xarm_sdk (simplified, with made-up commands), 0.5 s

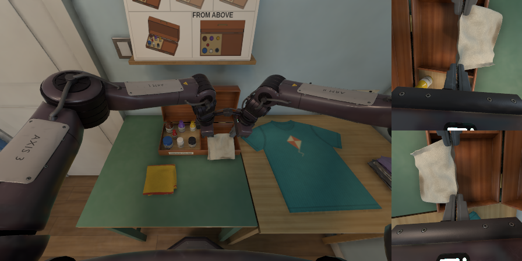R 573 -169 915, 20 21 -96, 98 1 21, 2. L 572 -63 916, 21 -17 -96, -98 -1 -21, 3. Base. Head 0 48. Camera 136 -2 1430, 67 0 -75, 0 -100 0
right.set_servo_cartesian([573.2, -169.3, 915.4, 167.7, -11.8, 93.0])
right.set_gripper_position(18)
left.set_servo_cartesian([572.4, -63.4, 916.3, -167.5, -9.9, -91.8])
left.set_gripper_position(21)
base.move(0.0, 0.0, 0.0)
head.move(0.0, 48.0)

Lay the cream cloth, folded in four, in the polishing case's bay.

right.set_servo_cartesian([633.8, -168.8, 870.3, 161.7, -11.6, 93.9])
right.set_gripper_position(37)
left.set_servo_cartesian([633.7, -63.3, 871.1, -161.3, -9.2, -93.0])
left.set_gripper_position(3)
base.move(0.0, -0.1, 0.0)
